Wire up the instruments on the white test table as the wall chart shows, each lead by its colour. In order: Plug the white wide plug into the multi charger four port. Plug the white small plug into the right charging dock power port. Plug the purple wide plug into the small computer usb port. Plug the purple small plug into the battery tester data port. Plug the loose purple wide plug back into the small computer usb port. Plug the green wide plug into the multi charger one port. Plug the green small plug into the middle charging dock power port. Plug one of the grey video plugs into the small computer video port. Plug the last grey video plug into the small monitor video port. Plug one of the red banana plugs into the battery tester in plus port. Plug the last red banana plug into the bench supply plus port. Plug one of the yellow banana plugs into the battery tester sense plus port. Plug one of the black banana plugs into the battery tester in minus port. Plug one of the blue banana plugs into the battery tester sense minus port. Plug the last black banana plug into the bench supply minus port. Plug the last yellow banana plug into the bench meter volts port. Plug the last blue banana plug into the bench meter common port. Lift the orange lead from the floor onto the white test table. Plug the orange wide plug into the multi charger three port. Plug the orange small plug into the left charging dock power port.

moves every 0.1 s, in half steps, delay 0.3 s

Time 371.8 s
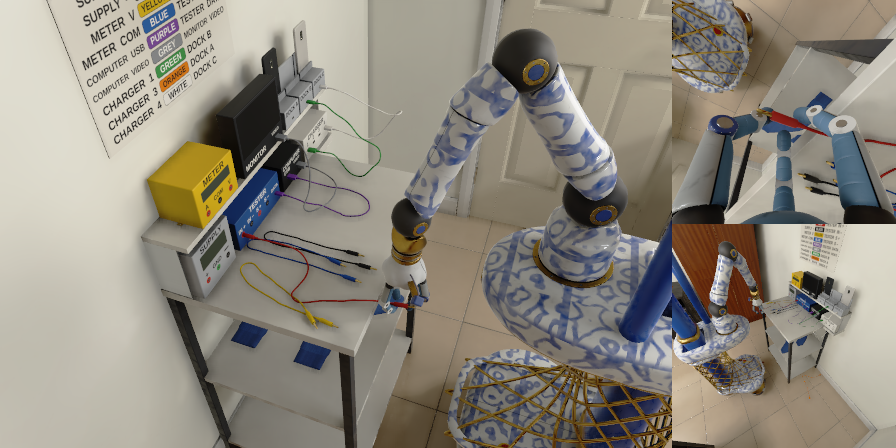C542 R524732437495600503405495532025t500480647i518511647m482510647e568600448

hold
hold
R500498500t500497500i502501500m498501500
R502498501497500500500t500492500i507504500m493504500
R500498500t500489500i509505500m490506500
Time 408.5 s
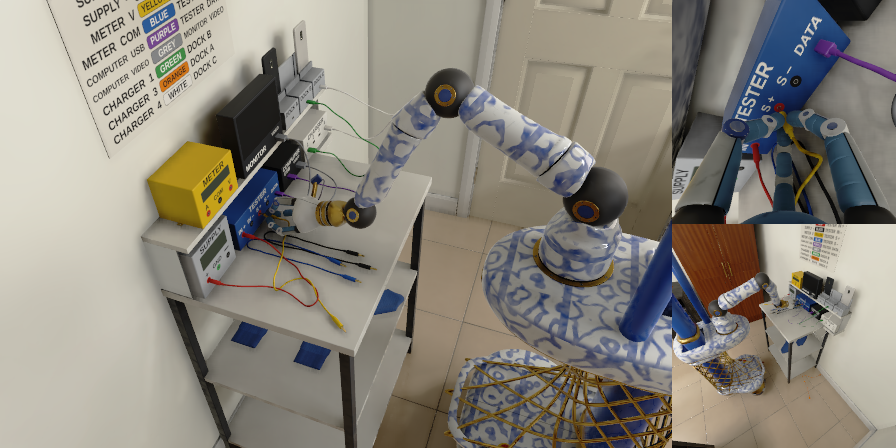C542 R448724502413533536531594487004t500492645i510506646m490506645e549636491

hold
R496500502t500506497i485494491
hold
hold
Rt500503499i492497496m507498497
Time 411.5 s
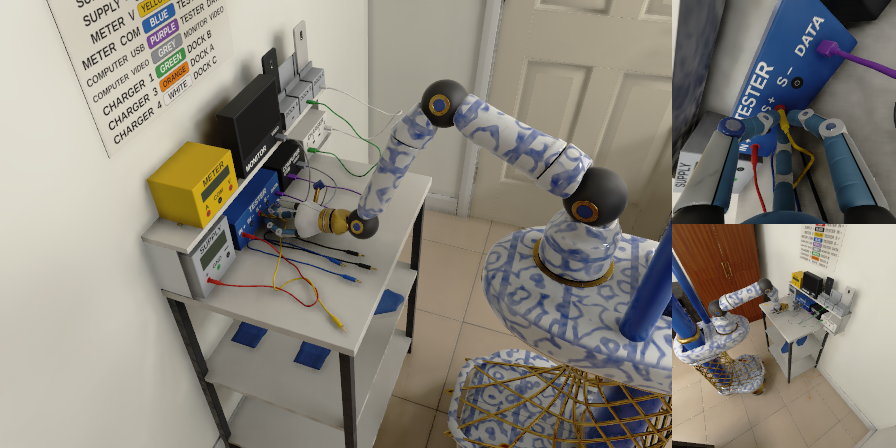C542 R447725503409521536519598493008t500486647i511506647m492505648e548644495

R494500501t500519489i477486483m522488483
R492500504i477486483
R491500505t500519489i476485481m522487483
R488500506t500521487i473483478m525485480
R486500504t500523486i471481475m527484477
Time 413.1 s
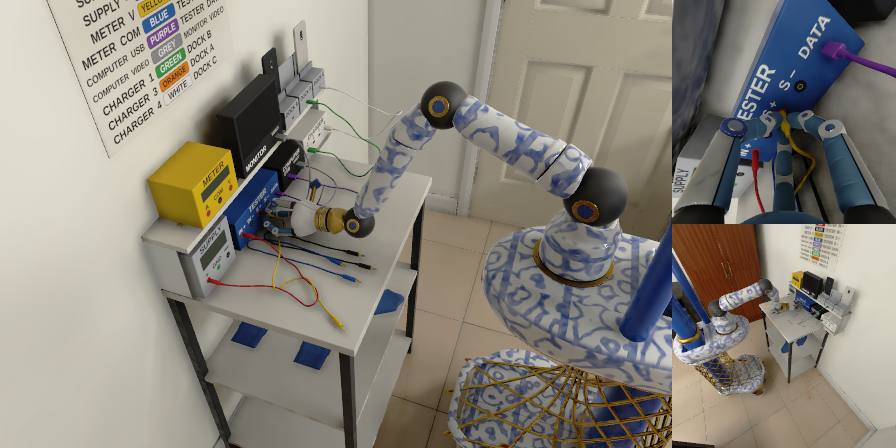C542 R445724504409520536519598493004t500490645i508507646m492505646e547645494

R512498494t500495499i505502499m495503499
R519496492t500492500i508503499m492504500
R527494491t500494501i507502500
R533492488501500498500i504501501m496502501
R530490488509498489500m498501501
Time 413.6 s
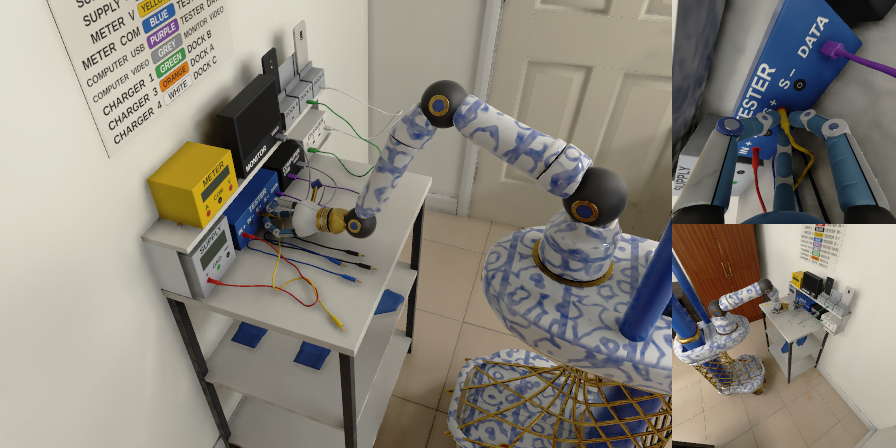C542 R446724503409521536519598493010t500487646i511509646m490506646e548644495

R524484489520496478500
R528472487536490465500e509424451
R534462486546486455500
R535458485550482450500
R534460483551478449500
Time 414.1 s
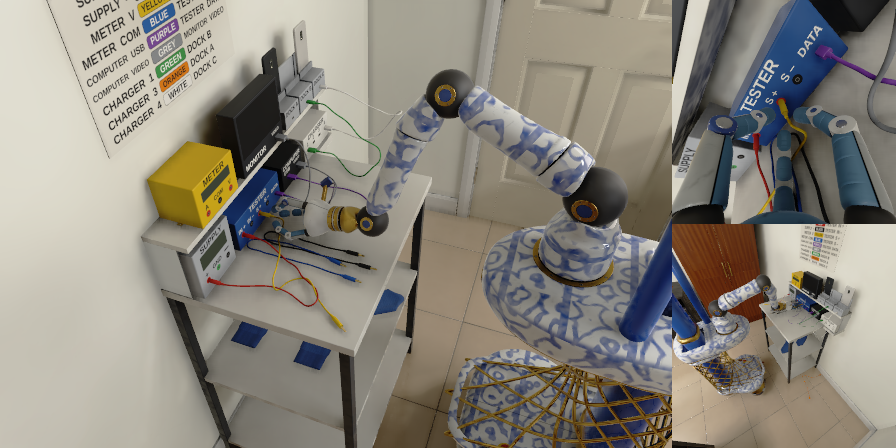C542 R454722500410525536527596500025t500480646i518511647m483510647e550637493

R532464485548474449500
R531470484546468449500
R528478484540462450500
R525482484534458451500
R524488483530454450500
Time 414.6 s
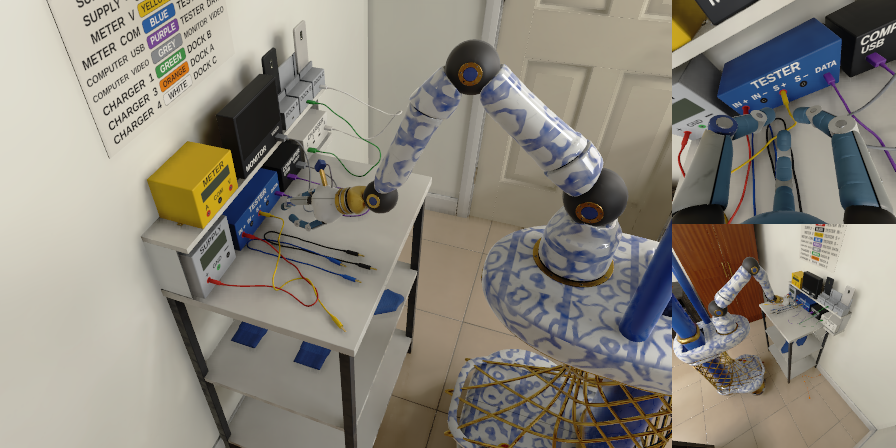C542 R463713496418545536557568546025t500480646i518511647m482510647e556615476

R524492483526452452500
R524496483525450453500
R525500482522450453500
R525502482519450454500
R527502483517448452500
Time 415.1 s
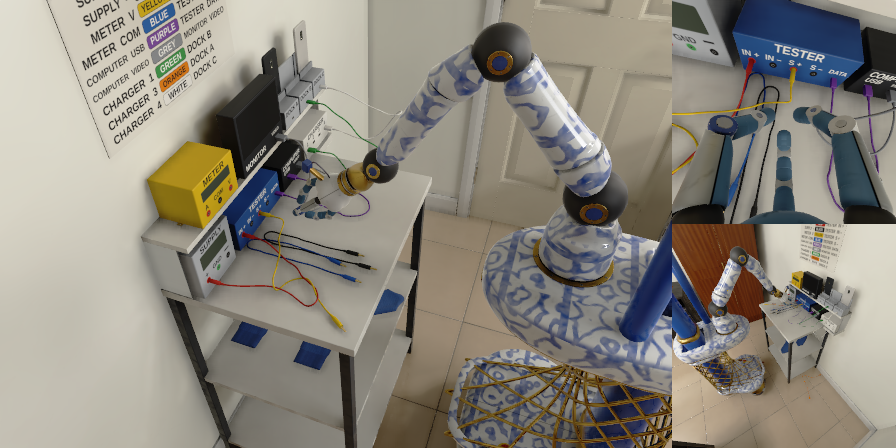C542 R470710491431569523550522584025t500480646i518511647m482510647e564604466

R528500484517446452500
R529500482516446451500
R529500480513444452500
R529500480509442453500
R532498479505440455500e484518523
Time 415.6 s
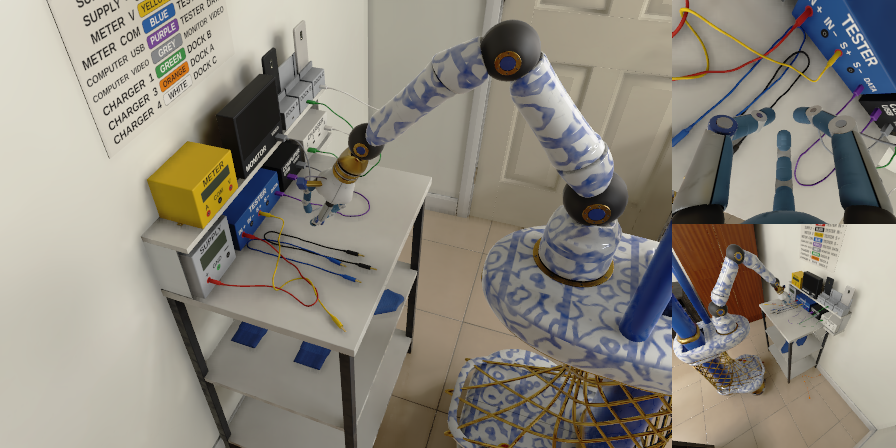C542 R478711486456589511507491599025t500480646i518511647m482510647e566602462

R533500478499440456500e480522525
R535500479492440458500
R536500477484438459500
R536500477477440461500
R536500477473444463500
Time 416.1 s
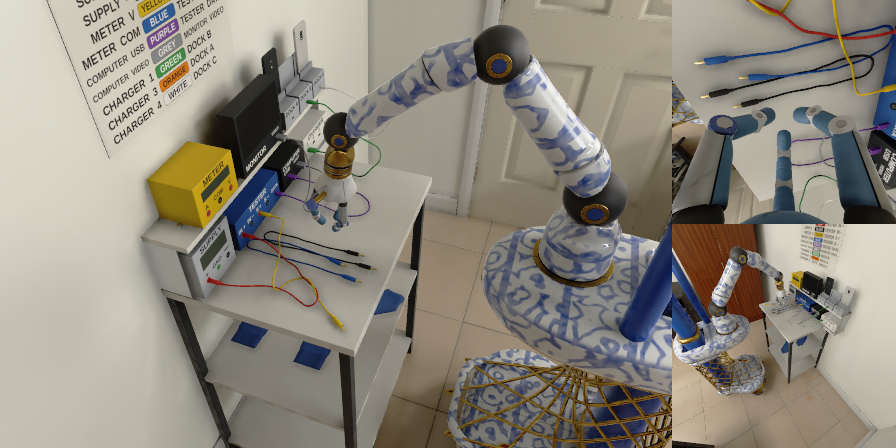C542 R488710481491600505452492587025t500480646i518511647m482510647e562606465

R531502481474452469500
R524502483476462476500
R516502490482476483500
R511500493487486490500
hold
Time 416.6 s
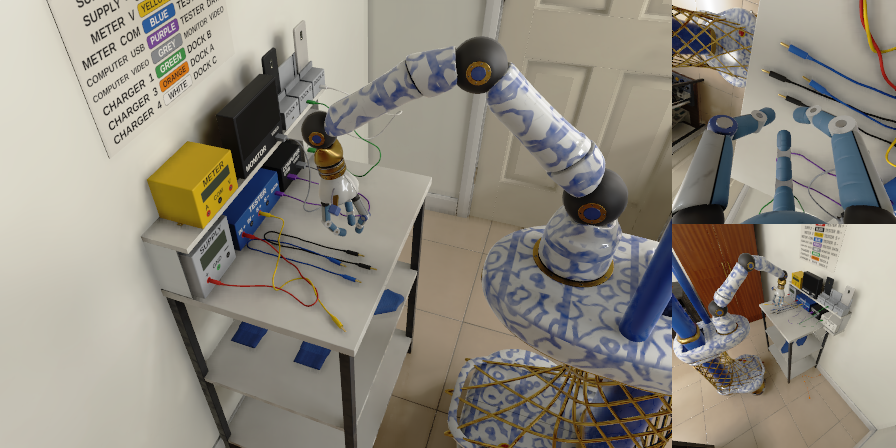C542 R498709475525596491417526550025t500480646i518511647m482510647e556613472

hold
R500500500500500500500
hold
R501502498
R503514490
R506528479
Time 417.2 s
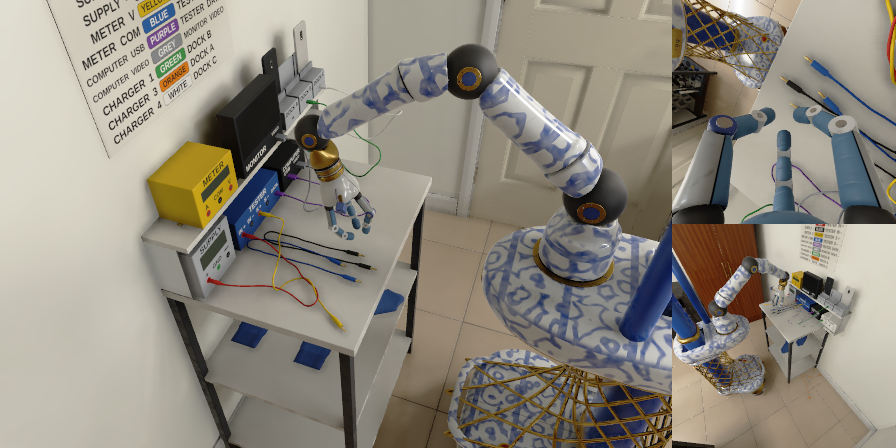C542 R501709473534593486414537536025t500480646i518511647m482510647e553617474

R508540473
R512548472
R516554474
R517554478498500499500
R515548484
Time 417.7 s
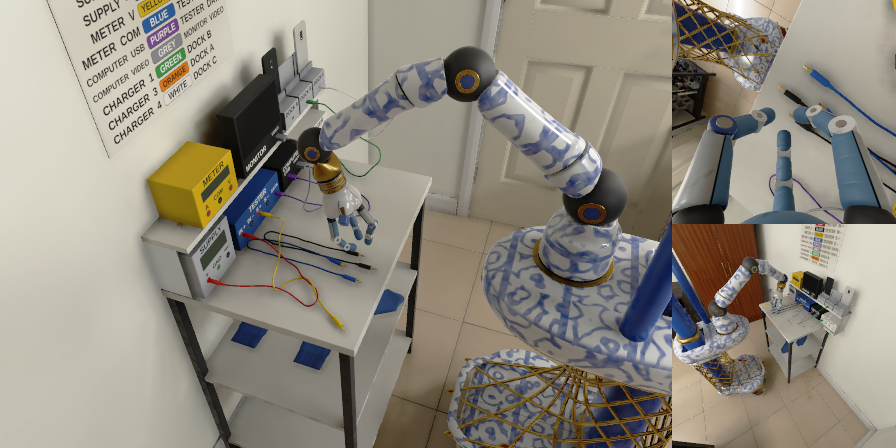C542 R502715470534593486414537536025t500480646i518511647m482510647e552618473

R513538490500500500500
R509524495
R505514497
R504508498
hold
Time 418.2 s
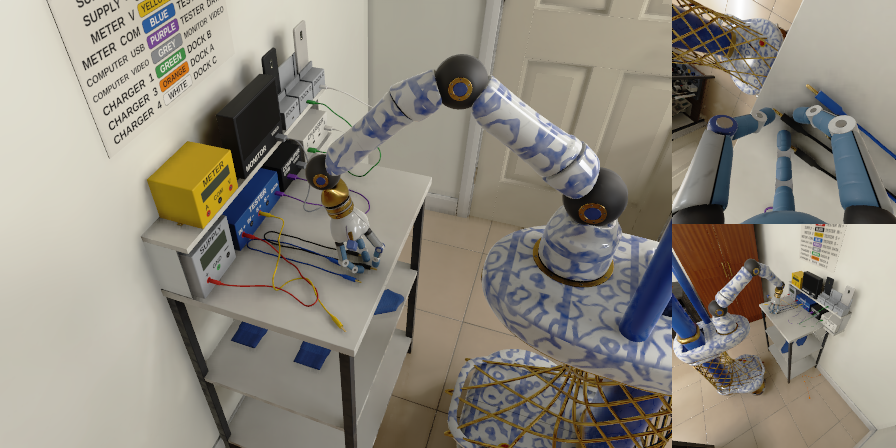C542 R506728464535592485415538536025t500480646i518511647m482510647e550621473

Rm499502501
hold
Rt500502500i499500501m501501501
R503504500t500505500i497499501m503499501
R503502500
R503500500t500505500i497499501m503499501
Rt500505500i496499500m504499500
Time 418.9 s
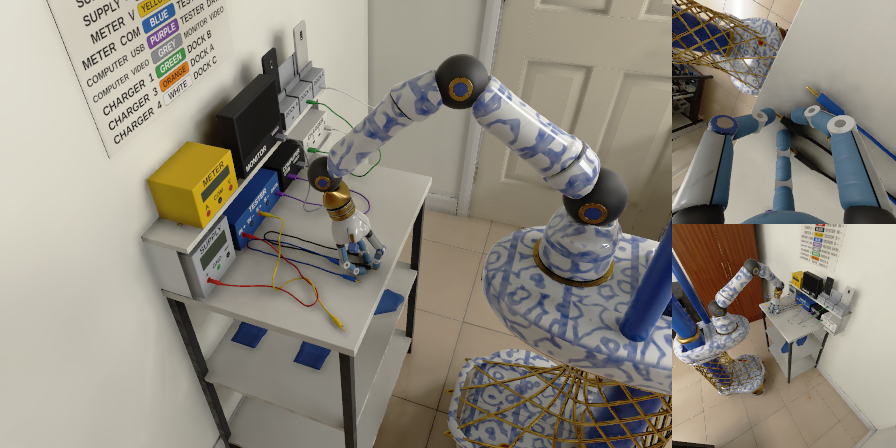C542 R507729464534593486414537536021t500481646i516508646m484508646e550621472

Rt500505500i496498500m504498500
Rt500505500i496498500m504498500
Rt500505500i496498500m504498500
Rt500505500i500501500m500501500
Rt500502499i497499498m504499498
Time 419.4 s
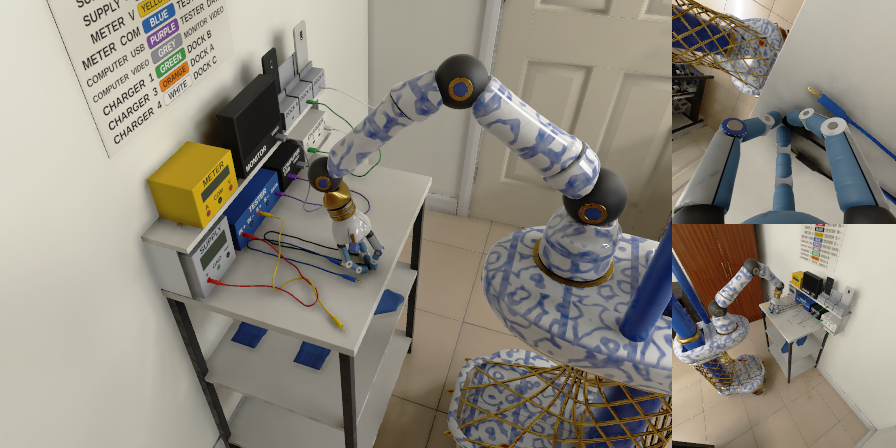C542 R507729464535593485415538536009t500488646i511506646m488506646e550621472

Rt500504497i492496496m508496496
Rm508496496
Rt500505497m508496496
hold
Rm507498497
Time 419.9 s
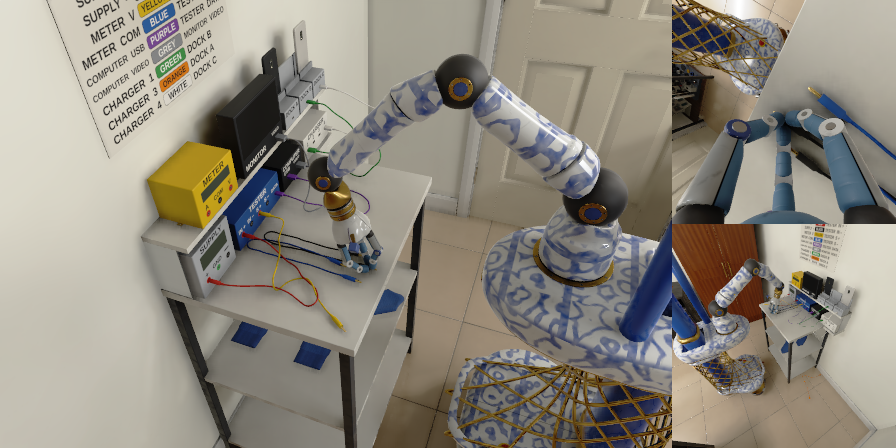C542 R507729464535593485415538536003t500492646i509504646m490505646e550621472

hold
hold
R503494500
R508488496
R524484489502498504500m506497497
R543484481504498508500
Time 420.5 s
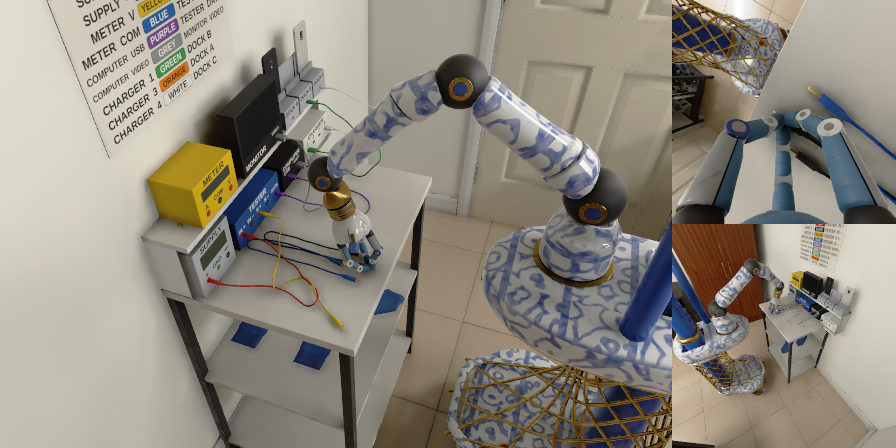C542 R507729464535593485415538536001t500493646i509504646m491504646e550621473

R558490475504500511500
R566498471504500511500
R569504468506498512500
R568508470506498512500
R562512473504500511500
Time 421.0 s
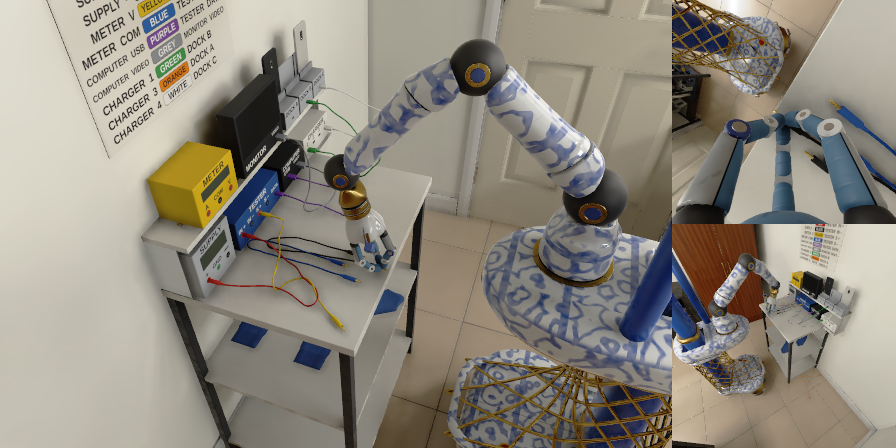C542 R514726461531594488413533536001t500493645i509504646m491504646e557612470

R553514478503500510500
R535512485
R522508492
R510504497
hold
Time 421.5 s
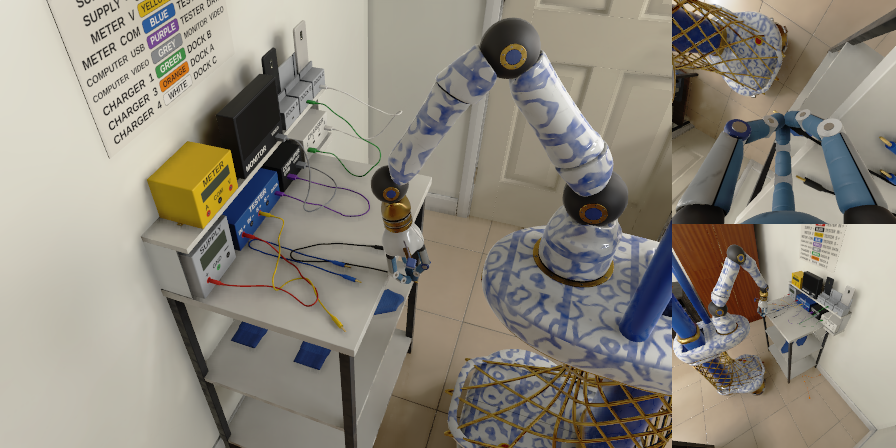C542 R530728454520598492410522537001t500493645i509504646m491504646e567602464

hold
R498500499t500502499i495498497m505499497
R497500500502500501500t500496500i501501499m499502499
R497498500502500504500t500489501i507505500m493505500
R496496502502500504500t500487501i509506501m491506501
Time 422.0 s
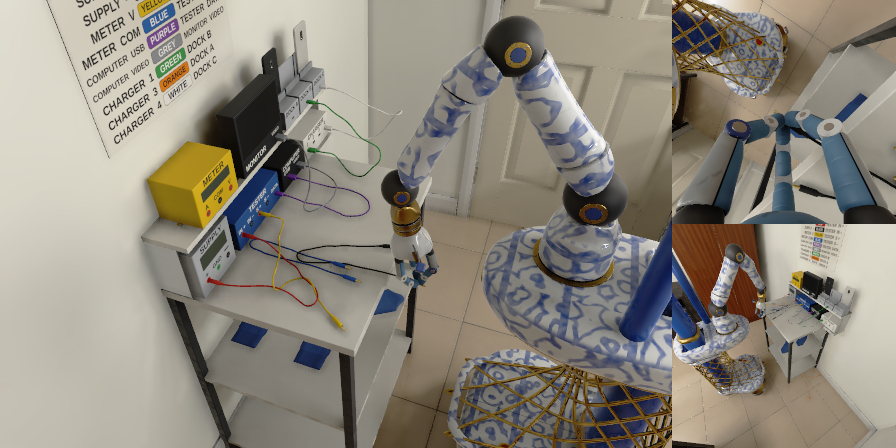C542 R534730452519598492409521536001t500493645i509504646m491504646e568601464

R492496504504500508500
R485494506506500512500
R482490506505500517500
R480488509507500521500
R478488511509500520500
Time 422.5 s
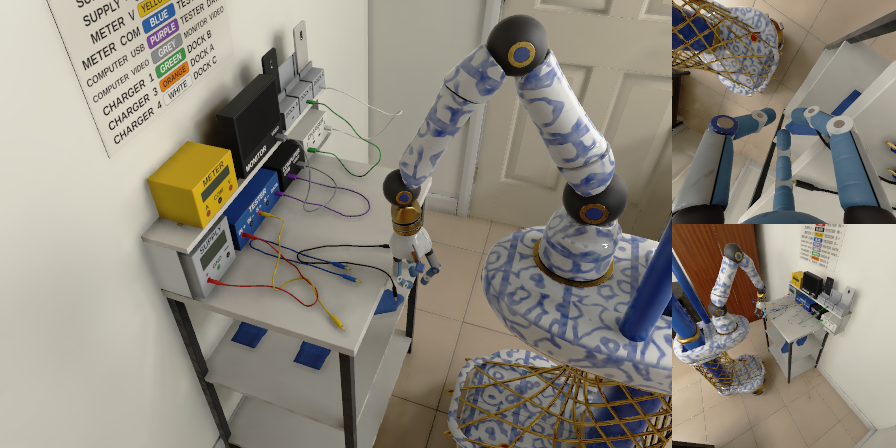C542 R533730453514599495408515537023t500480646i517509646m483509646e569600463

R481490508508500519500
R486494504
hold
hold
hold
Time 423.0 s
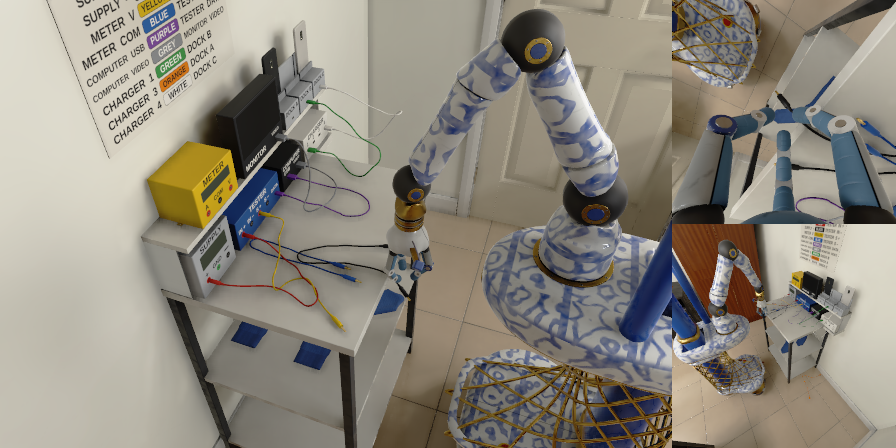C542 R527727455499600500407499537025t500479646i518510647m482510647e573597459

R501514498502500501500
R501532498
R501546498503500502500
R500550500
R501546498
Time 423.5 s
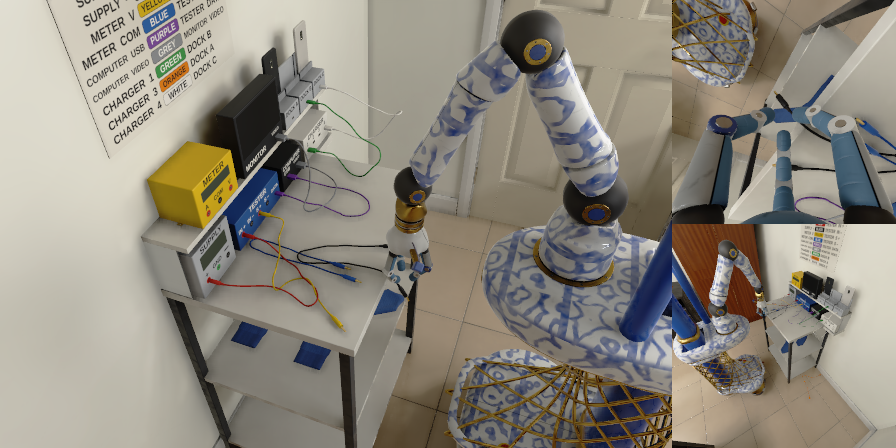C542 R527729455497600501407497537025t500479646i518510647m482510647e573597458

R500538500
R500526500
R500516500
hold
R500502500
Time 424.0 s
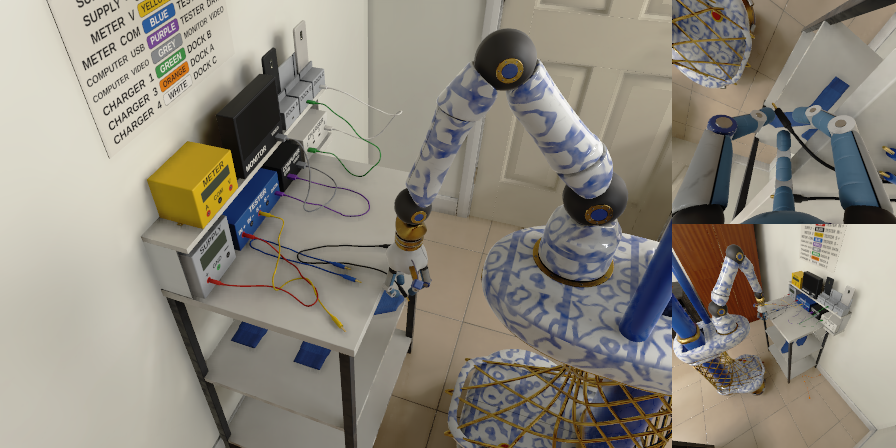C542 R527741455496600502407496537025t500479646i518510647m482510647e563603457

hold
hold
R499502504502500501500t500502500i497499500m502499500
R498504506502500504500t500505500i495498500m504498500
Rm504498500
Rt500505500i495497500m504498500
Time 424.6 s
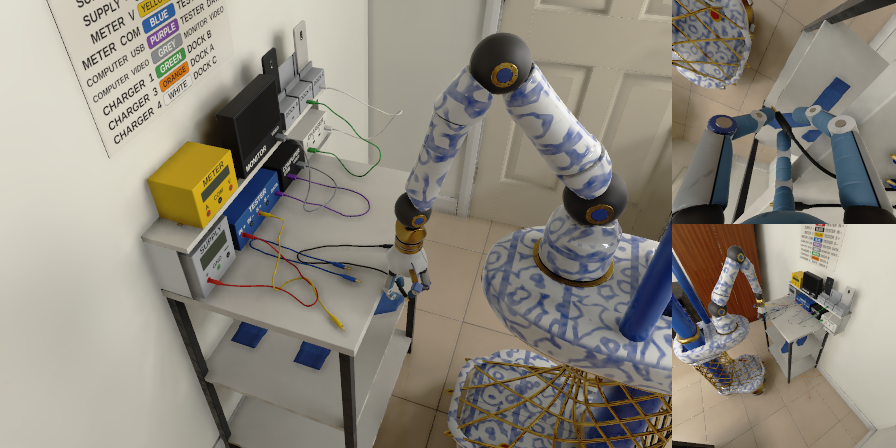C542 R527742455496600503407495537025t500479646i518510647m482510647e561605456

Rt500505500i495497500m504498500
Rt500505500i495497500m504498500
Rt500505500i495497500m505498500
Rt500503500i495497500m505497500
Rt500502499i496498498m503498498
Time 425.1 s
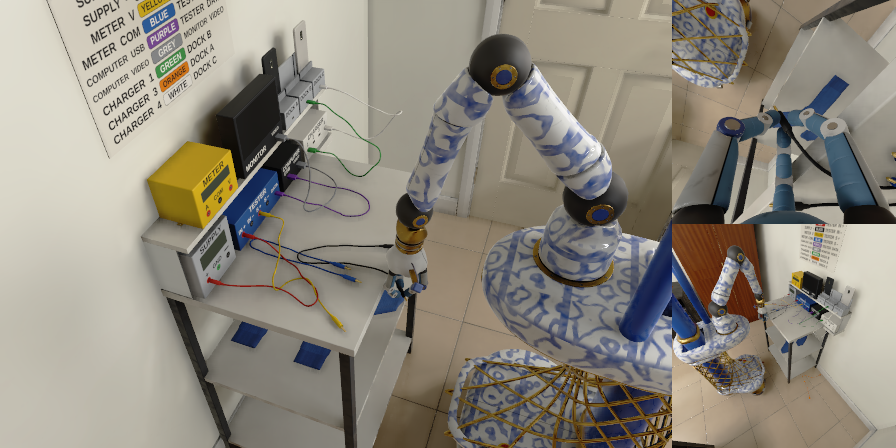C542 R526743456494600503407494537012t500486647i512507647m487507647e561605456

Rt500505497i492496495m507495495
Ri492496494m508495494
hold
Ri493497496m508496496
hold
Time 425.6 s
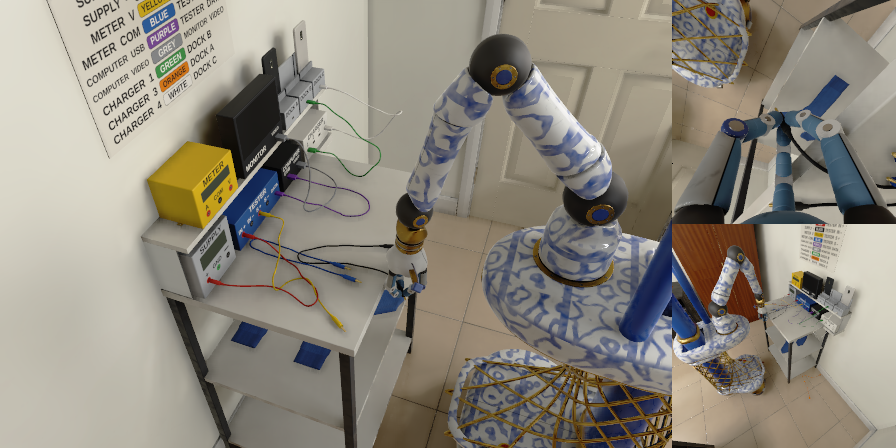C542 R526743456494600503407494537006t500489647i508505647m489506647e561605456

hold
hold
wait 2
R505486497501504498500
R515468491501512498500t500509495i488495493m513493492
R528438484501526496500t500514492i482491488m519489487
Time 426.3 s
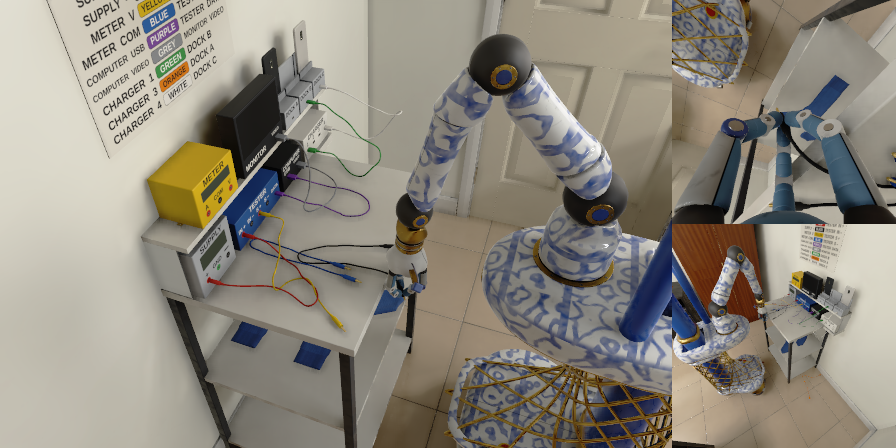C542 R526743456494600503407494537006t500490646i509505646m489506647e561605456

R536414480502540494500t500515492i480490487m521488486
R524396483500554500500t500514492i480490487
R500392490497566510500
R475404503495570516500
R453424514493570522500
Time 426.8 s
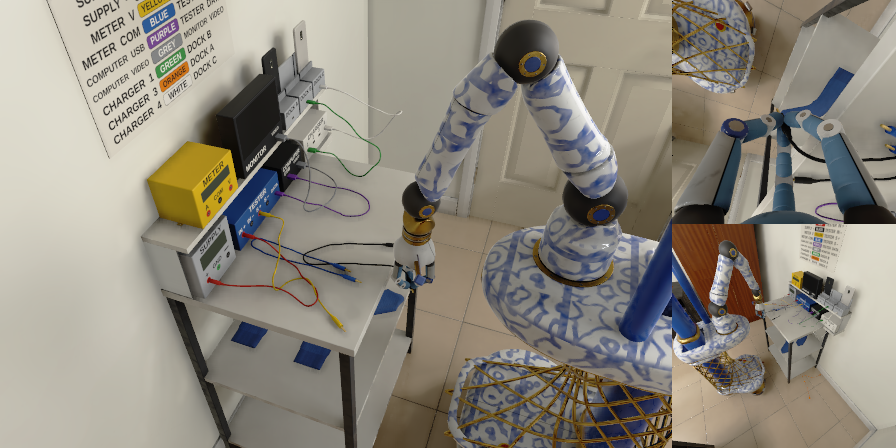C542 R531731453498600505415495552004t500491646i508504646m489506646e572597452

R434446522491568524500
R425460530487568526500
R419476535486566527500
R413488538484566530500
R409496540484564533500
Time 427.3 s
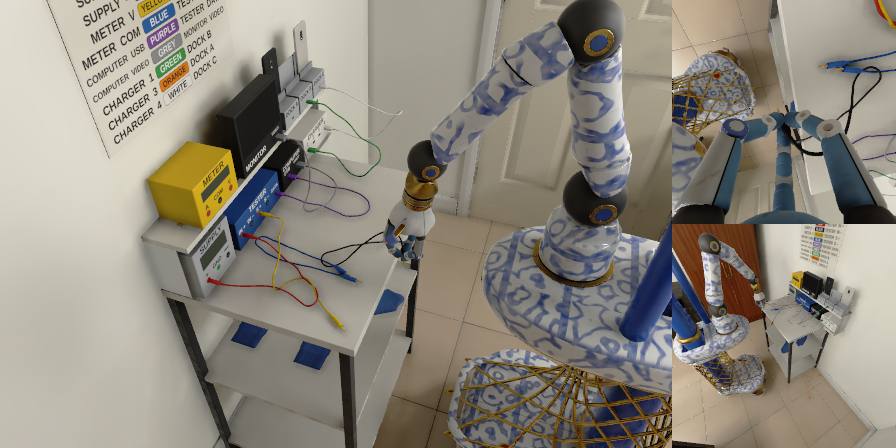C542 R524709454485599505461490592004t500491646i508504646m489506646e590589449

R407502543483562535500i480492487
R407508543482560539500
R407512543482558542500
R411512544481558543500
R414512544481556546500
